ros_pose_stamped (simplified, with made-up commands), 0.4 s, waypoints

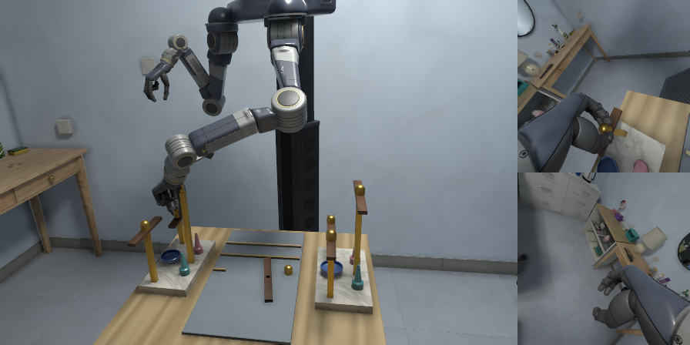R 331 -330 393, 0 0 -100, 100 0 0, 30, tips 15 24 125, 24 70 126, 7 69 125, -10 40 66, -21 39 59. L 489 204 132, -6 3 -100, -19 98 4, 13, tips 16 -30 124, 24 -55 125, 6 -61 124, -10 -43 56, -22 -41 51. Base. Camera 803 1185 605, -49 -80 -34, -84 54 -5
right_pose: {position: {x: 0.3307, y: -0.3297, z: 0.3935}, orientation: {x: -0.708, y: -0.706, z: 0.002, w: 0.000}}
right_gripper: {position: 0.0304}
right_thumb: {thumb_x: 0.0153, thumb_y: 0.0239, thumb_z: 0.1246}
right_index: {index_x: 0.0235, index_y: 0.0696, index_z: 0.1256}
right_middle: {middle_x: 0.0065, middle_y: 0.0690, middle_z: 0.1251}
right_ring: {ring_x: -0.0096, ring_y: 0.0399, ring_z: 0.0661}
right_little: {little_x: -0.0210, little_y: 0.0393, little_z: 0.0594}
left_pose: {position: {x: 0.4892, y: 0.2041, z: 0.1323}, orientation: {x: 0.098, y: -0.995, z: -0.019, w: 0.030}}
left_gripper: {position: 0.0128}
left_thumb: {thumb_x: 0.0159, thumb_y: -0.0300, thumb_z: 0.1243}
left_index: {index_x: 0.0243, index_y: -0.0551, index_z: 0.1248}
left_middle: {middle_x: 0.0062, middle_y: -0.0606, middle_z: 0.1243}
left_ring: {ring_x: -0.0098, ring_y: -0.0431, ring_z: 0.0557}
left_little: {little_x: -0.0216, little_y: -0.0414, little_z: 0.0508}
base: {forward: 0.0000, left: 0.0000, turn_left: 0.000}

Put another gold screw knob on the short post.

right_pose: {position: {x: 0.3313, y: -0.3299, z: 0.3933}, orientation: {x: -0.708, y: -0.706, z: 0.003, w: 0.001}}
right_index: {index_x: 0.0235, index_y: 0.0697, index_z: 0.1256}
right_middle: {middle_x: 0.0065, middle_y: 0.0689, middle_z: 0.1251}
right_ring: {ring_x: -0.0097, ring_y: 0.0398, ring_z: 0.0661}
right_little: {little_x: -0.0216, little_y: 0.0393, little_z: 0.0595}
left_pose: {position: {x: 0.4903, y: 0.2024, z: 0.1315}, orientation: {x: -0.321, y: -0.946, z: -0.002, w: 0.037}}
left_gripper: {position: 0.0000}
left_thumb: {thumb_x: 0.0144, thumb_y: -0.0440, thumb_z: 0.1198}
left_index: {index_x: 0.0226, index_y: -0.0514, index_z: 0.1237}
left_middle: {middle_x: 0.0060, middle_y: -0.0533, middle_z: 0.1216}
left_ring: {ring_x: -0.0099, ring_y: -0.0433, ring_z: 0.0555}
left_little: {little_x: -0.0211, little_y: -0.0409, little_z: 0.0513}
base: {forward: 0.0001, left: -0.0001, turn_left: 0.000}
